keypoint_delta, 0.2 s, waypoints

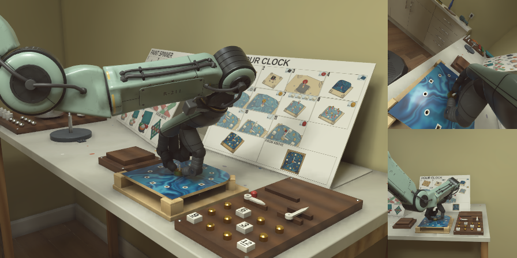R -29 307 829, 0 100 0, -69 0 73, 10, tips 22 35 129, 23 76 131, 8 52 88, -13 48 78. Camera 1164, 0 24 97, 100 0 0

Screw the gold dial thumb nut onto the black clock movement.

R500500499494500501506500499t500499499i500498500m500500502r500500501
